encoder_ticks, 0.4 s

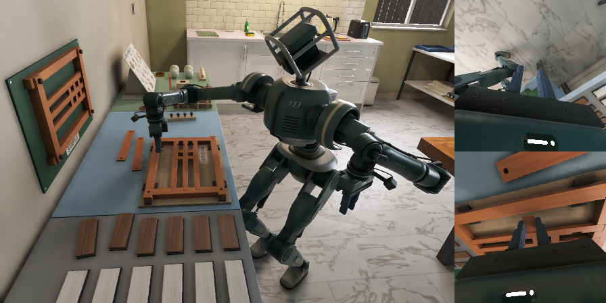R joints 74 51 -62 87 -97 101 65, 513 -298 80, 1 10 -99, -52 -85 -9, 21. L joints -39 74 63 131 96 -116 -64, 260 418 131, 0 0 -100, 100 -5 0, 28. Torso joints 251. Base. Camera 995 711 712, -56 -66 -50, -78 63 5
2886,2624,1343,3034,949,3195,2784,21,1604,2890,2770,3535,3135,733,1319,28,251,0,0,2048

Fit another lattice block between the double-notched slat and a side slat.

2796,2818,1399,3282,1059,3144,2853,12,1604,2890,2770,3535,3134,733,1320,28,251,0,0,2048
